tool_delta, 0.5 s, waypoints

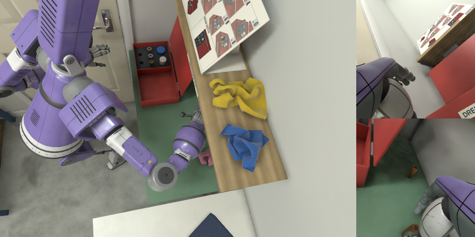R 213 1029 418, -1 100 1, 42 0 91, 21, tips 15 22 124, 15 73 126, 6 43 74, -10 40 66. L -289 1012 723, 83 38 41, -34 93 -16, 96, tips 15 12 123, 21 -106 124, 4 -106 125, -13 -107 122. Base. Camera 1113, 10 93 36, 99 -11 0

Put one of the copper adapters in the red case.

R481510503500499500499t500500500i500499500m500500500r500500500 L500500500t500500500i500500500m500500500
